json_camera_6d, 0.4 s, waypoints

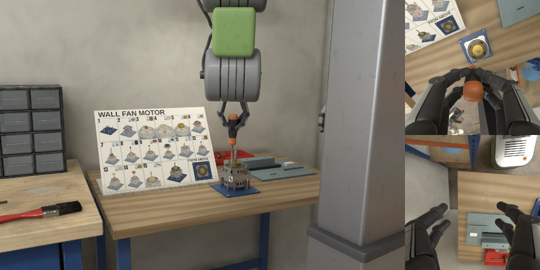R 490 -25 1317, -2 98 18, -87 8 -49, 90, tips 18 -53 146, 18 53 147, -18 53 147, -18 -53 147. L 98 -30 1176, -1 98 19, 100 1 2, 7, tips 19 12 146, 18 -11 145, -18 -10 145, -18 12 145. Base. Camera 423, 1 -98 -19
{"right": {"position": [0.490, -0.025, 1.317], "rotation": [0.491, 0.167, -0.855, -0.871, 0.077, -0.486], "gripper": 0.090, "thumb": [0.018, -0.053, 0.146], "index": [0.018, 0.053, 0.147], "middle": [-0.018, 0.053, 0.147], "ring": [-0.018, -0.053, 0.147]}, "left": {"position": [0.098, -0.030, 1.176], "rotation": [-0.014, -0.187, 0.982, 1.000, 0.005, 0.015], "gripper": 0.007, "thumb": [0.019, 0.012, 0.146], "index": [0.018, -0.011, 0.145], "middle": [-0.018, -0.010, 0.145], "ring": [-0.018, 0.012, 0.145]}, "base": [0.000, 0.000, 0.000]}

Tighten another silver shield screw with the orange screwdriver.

{"right": {"position": [0.490, -0.025, 1.318], "rotation": [0.491, 0.167, -0.855, -0.871, 0.077, -0.486], "gripper": 0.091, "thumb": [0.019, -0.053, 0.146], "index": [0.018, 0.053, 0.147], "middle": [-0.018, 0.054, 0.147], "ring": [-0.018, -0.054, 0.147]}, "left": {"position": [0.098, -0.033, 1.175], "rotation": [-0.072, -0.187, 0.980, 0.997, -0.004, 0.073], "gripper": 0.000, "thumb": [0.017, 0.003, 0.142], "index": [0.022, 0.007, 0.137], "middle": [-0.014, 0.006, 0.138], "ring": [-0.014, -0.009, 0.135]}, "base": [0.000, 0.000, 0.000]}
